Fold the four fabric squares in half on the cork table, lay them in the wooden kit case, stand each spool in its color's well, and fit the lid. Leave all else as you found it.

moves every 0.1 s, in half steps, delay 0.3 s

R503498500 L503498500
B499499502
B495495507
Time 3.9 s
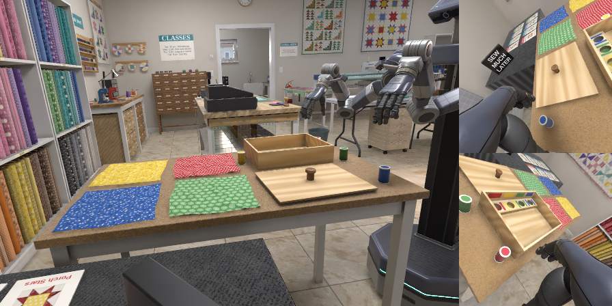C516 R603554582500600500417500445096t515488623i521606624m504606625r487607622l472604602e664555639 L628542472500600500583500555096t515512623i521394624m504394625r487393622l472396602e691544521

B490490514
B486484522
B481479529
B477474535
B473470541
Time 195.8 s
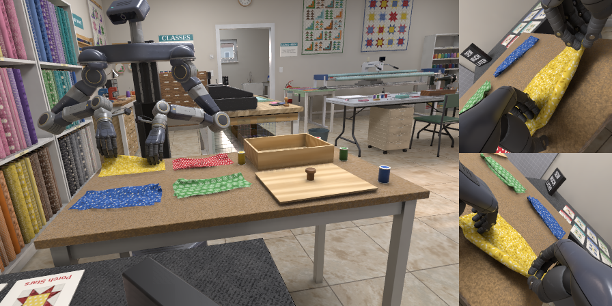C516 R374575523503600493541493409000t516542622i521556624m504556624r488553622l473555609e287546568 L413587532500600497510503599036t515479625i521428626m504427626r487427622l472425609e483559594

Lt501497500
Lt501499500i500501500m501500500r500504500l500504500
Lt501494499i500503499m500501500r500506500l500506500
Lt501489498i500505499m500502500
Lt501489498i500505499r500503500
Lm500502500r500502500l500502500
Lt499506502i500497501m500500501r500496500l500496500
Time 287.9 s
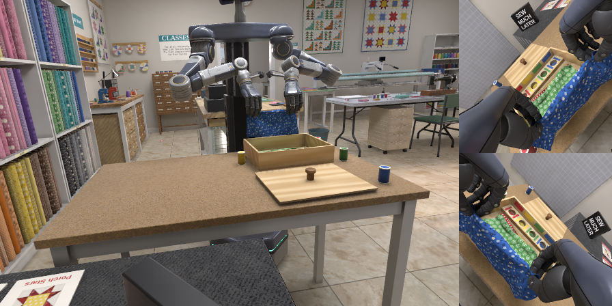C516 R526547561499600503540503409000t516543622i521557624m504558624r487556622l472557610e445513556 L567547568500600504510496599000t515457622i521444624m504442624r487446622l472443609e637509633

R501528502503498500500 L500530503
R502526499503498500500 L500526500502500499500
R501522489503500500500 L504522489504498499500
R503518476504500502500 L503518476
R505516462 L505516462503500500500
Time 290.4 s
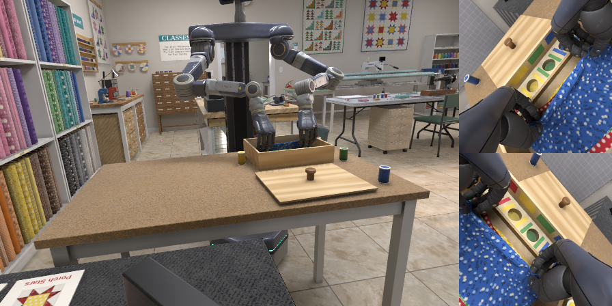C516 R534576524490597521540523411000t516543622i521557624m504558624r487556622l472557610e450512554 L574576533502597523510477597000t515457622i521444624m504442624r487446622l472443609e629512606

Ll500501500
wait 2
R497500500
hold
R496500501
L498500501
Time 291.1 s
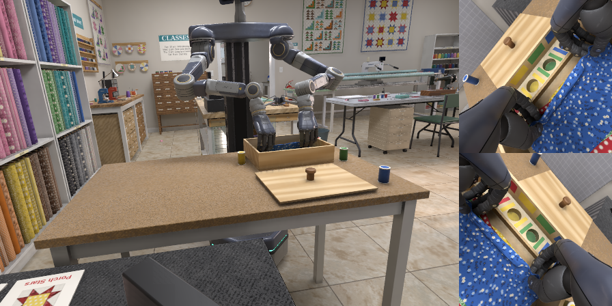C516 R534576524490597522540524411000t516543622i521557624m504558624r487556622l472557610e451512553 L574576533503597524510476597000t515457622i521444624m504442625r487446622l472444609e628513605

hold
L498498501
Ri500499500 Ll500499500
R500496503t500496501i500502501m500503501r500504500l500504500 L498496501t500503500i500498500m500497500r500496500l500495500
R500494500t499489502i500506501m500505501r500508500l500506500 L500496500t500509502i500495501m500495501r500492500l500493500
R501494492t499484503i500510501m500509501r500509500l499511500 L500494494t500516502i500489501m500490501r501491500l500490500
R501494486t500489502i500506501m500505501r500507500l500507500 L500494487t500512502i500493501m500494501r500492500l500492500
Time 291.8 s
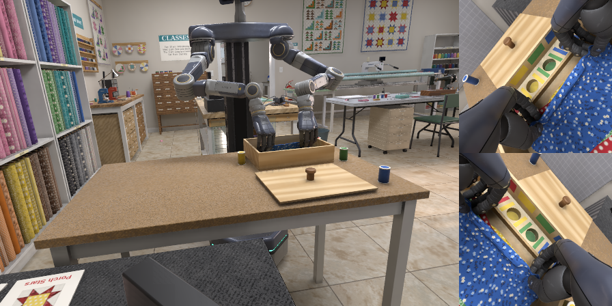C516 R533577524490597522540524411000t516543622i521557624m504558624r487556622l472557610e450512554 L574576533503597524510476597000t515457622i521444624m504443625r487446622l472444609e628513605

R503490482t500492501i500505500m500504500r500506500l500507500 L501490483t500509501i500494500m500495500r500493500l500493500
R503484482t500495500i500503500m500503500r500505500l501505500 L503484482t500505500i500496500m500497500r500494500l500495500
R501480486499500498500e502484490 L501478483497498500500m500497500r500496500l500496500
R498476491493502498500t500496500i500503500m500504500r500503500l500503499 L502476487493498501500t500504500i500496500m500496500r500496500l500496500
R495472497488504495500t500496500i500504500m500504500r500503500l500503499 L504472489486498502500t500504500i500496500m500496500r500496500l500496500
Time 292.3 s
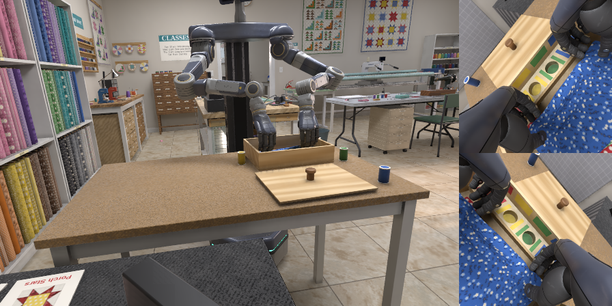C516 R534575521490597522540524411022t515529625i521566626m504566626r487566621l472568610e451511553 L574575531503597524510476597022t515471624i521434625m504434626r488435621l472433609e628512603

R494468500482504491500t500495500i500505500m500504500r500504500l500504500 L505468493480496501500t500505500i500495500m500495500r500495500l500495500e511496519
R490466501482502491500t500495500i500505500m500504500r500505500l500505500 L505466496480496501500t500505500i500496500m500496500r500496500l500496500
R488464502484502493500t500496500i500504500m500504500r500504500l500504500 L506464498480496501500t500505500i500496500m500495500r500495500l500495500
R487464500484504493500t500496500i500504500m500504500r500504500l500504500 L506464498483498501500t500504500i500497500
R489466499485504494500t500496500i500504500m500504500r500504500l500504500 L504464499484498500500t500504500i500496500m500496500r500496500l501496500
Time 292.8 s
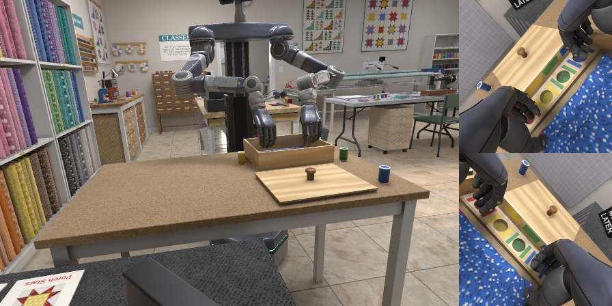C516 R534568518494599513538515409035t515522624i521572625m504572625r487572622l473575609e449508552 L576568526501599515508485599036t515478624i521427625m504427626r488427622l472425609e629510604

R490470501488502495500t500496500m500503500 L506468500487498500500
R491474502490502495500l500502500e486494502 L504476505490498501500
R494486502 L501486504
hold
hold
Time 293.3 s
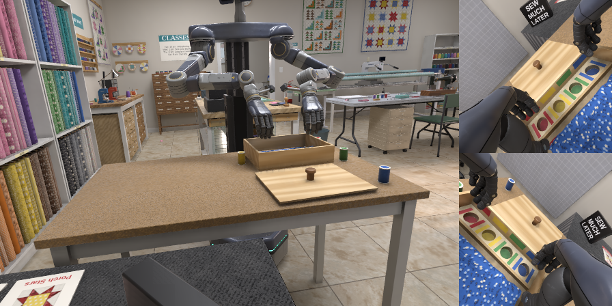C516 R531560517500600500537500407047t515516624i521578625m504578626r487579622l472581609e442508554 L577560524500600500506500600047t515484624i521422625m504421626r488421622l472419609e632511610

hold
L498498501t500502501i500497501m500499500
L498498501t500509501i501490501m500494500r500508498l500503500
Lt500517501i502485501m501485501r501530483l503521496
Lt500522499i502479499m502478500r502537463l506540478
